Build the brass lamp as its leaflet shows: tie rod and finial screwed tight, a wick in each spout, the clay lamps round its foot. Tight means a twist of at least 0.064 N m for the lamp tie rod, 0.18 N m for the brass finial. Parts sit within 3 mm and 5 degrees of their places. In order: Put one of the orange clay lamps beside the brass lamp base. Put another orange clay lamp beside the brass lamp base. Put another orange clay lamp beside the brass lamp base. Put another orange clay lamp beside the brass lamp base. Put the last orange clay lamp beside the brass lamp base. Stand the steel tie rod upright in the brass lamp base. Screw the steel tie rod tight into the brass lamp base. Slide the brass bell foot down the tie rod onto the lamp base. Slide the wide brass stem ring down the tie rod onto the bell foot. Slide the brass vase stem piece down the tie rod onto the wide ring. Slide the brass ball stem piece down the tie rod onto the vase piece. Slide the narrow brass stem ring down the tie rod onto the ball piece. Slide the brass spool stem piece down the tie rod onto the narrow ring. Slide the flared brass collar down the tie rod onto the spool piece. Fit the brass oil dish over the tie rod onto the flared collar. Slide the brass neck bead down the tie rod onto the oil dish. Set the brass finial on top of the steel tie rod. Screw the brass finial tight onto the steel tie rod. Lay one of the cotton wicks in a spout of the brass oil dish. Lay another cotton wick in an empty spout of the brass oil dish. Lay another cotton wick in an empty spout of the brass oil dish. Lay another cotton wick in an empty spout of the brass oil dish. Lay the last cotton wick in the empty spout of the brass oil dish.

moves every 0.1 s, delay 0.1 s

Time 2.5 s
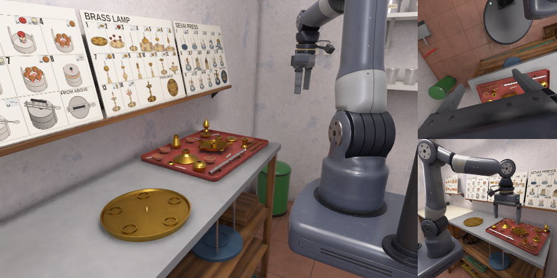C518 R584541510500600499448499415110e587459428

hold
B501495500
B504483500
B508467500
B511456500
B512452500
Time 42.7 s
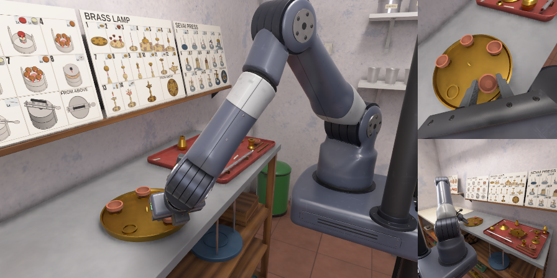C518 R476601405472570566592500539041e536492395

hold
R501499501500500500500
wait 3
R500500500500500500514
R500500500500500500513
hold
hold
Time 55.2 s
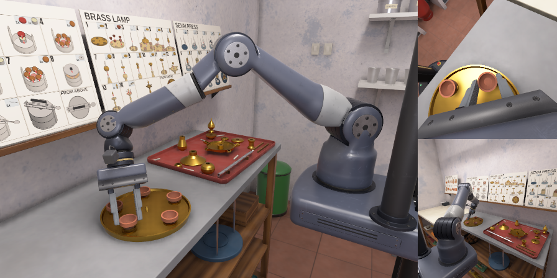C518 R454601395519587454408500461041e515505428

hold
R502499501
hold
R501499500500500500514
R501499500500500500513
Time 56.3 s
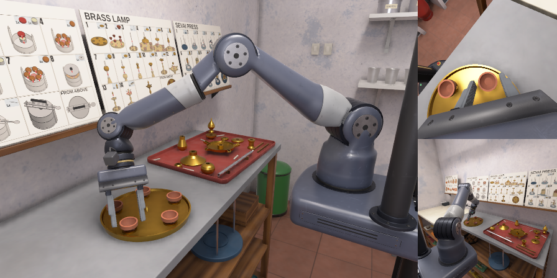C518 R454600395520587454408500461054e516505428

R518469522498506500476
R526472533497509499500
R531482540496511498500
R535490545496513499500
R535496545496513499500
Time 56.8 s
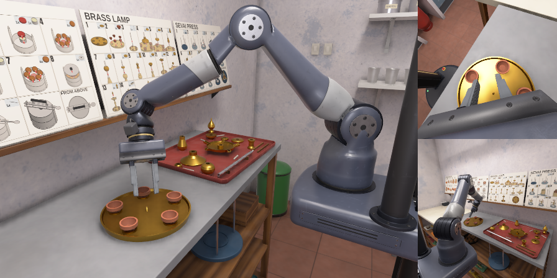C518 R466587411513584447403500476030e529485440

R535501546496512499500
R535504547496512499500
R536504548496513499500
R535504546496513500500
R535504546496513500500
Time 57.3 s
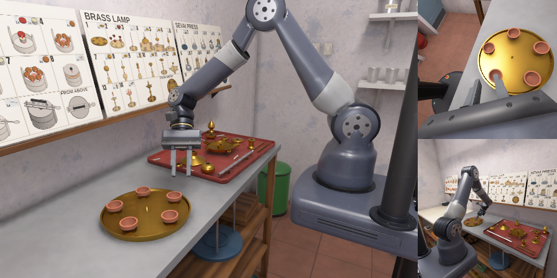C518 R485588437499579439400500501030e541478456

R535504547496512500500
R534504547496512500500
R534504547496513501500
R535504548496513501500
R534504547497512501500
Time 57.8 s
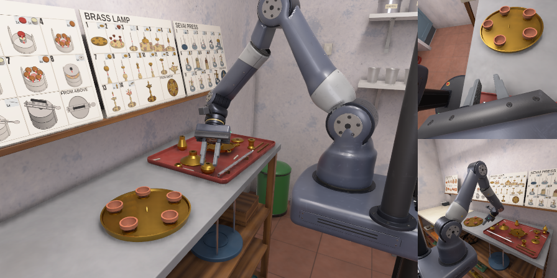C518 R502590460484574435403499524030e550476469

R534505548497512501500
R533505547496512501500
R533504546496512501500
R530503541497511501500
R522503529498508501500
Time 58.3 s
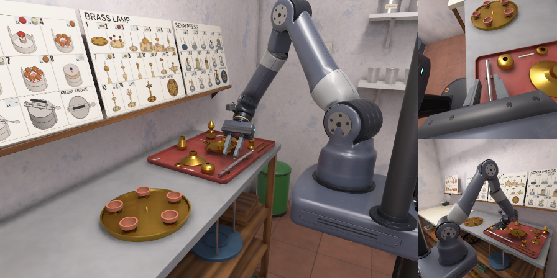C518 R521592485466568435411500546030e564479486

R513502518499505500500
R506501509
hold
hold
hold
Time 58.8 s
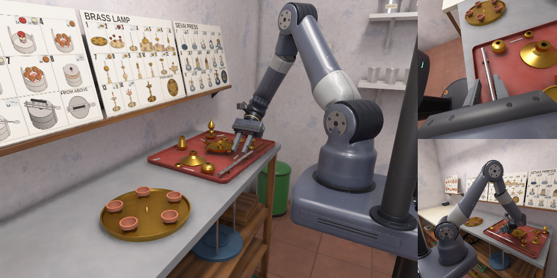C518 R527593495460567437415500553030e569481492

hold
R500499499
hold
R499500499
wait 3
R499504497
R496510494
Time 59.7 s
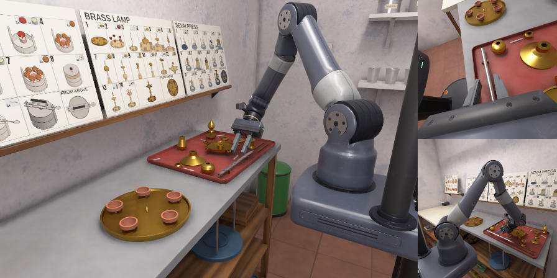C518 R527593494460567437415500553030e569481492

R495516493500499501500
R497518495
R499517497
R500513499
R500507500
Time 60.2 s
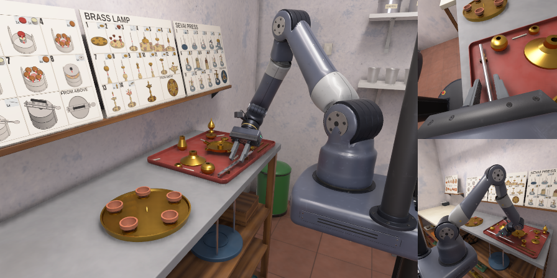C518 R525602492461567437415500553030e565487496

hold
hold
R501499500500500500470
hold
hold
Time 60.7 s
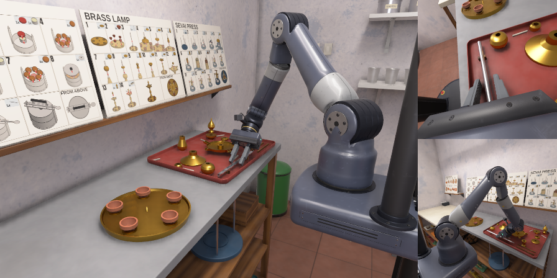C518 R525603492460567437415500553025e565487496

hold
hold
hold
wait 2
R499491499501499500500
R497482497502498499500
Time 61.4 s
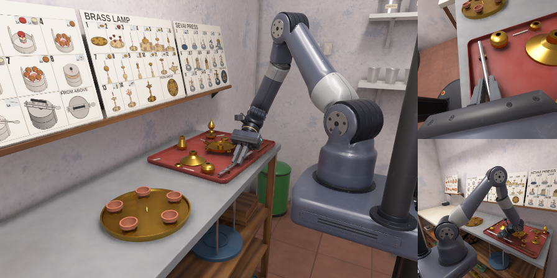C518 R525603492460567437415500553012e565487496

R493472489506493497500
R487466479510488495500
R480469468516483493500
R475476462520479493500
R472479461521477494500
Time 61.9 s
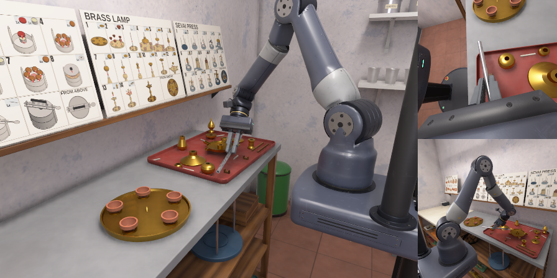C518 R518589481480581445406499533012e563474478

R472478461522477495500
R471478461523477498500
R469477461523477501500
R468477462522477503500
R468476463522477504500
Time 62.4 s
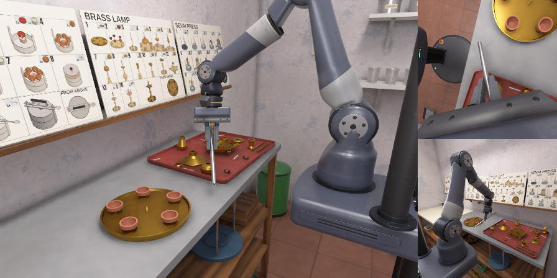C518 R501577460502598483401500489012e561465450

R467476463522477506500
R466476463521478509500
R465476462520477511500
R464477461520477512500
R464485461519478514500
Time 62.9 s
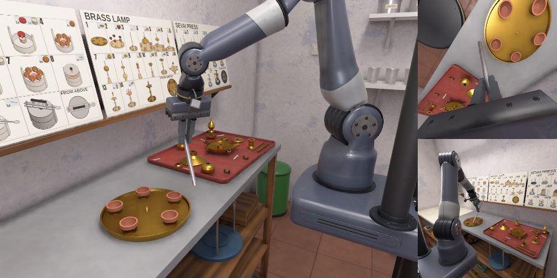C518 R482565439485596522415499447012e563463433

R463493460518477515500
R463503461516477516500
R467511464513480516500
R477513473508485512500
R487510483504490508500
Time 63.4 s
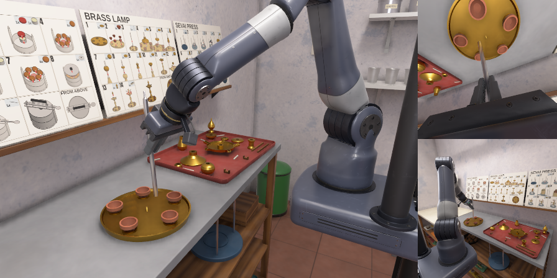C518 R462566417447577536445500417012e555467420

R495505494
hold
R501499502500500500500
hold
R501500501
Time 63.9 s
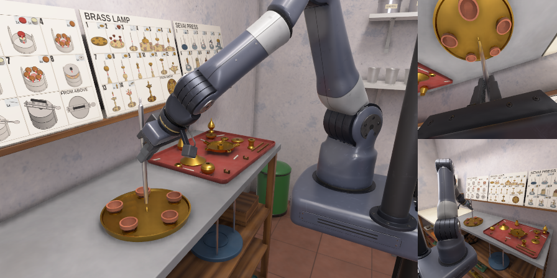C518 R460568415443574534448500414012e554468419

R500501502
R500502503
R500503503
R501504502501500500500
R501504501
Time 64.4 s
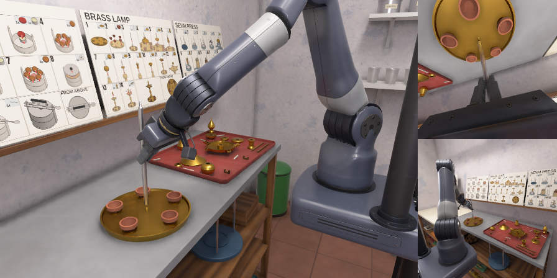C518 R460570416443574535448500415012e553469418

R501504501
R501504501
R501504501
R501506501
R501499501
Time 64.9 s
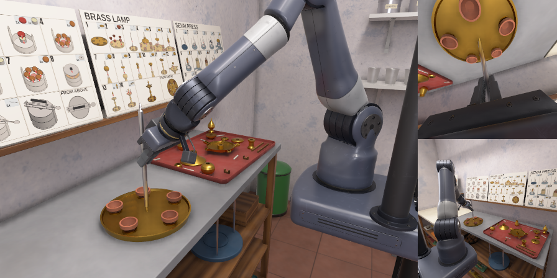C518 R460571416443574535448500414012e552469418

hold
hold
hold
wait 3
R501500500
hold
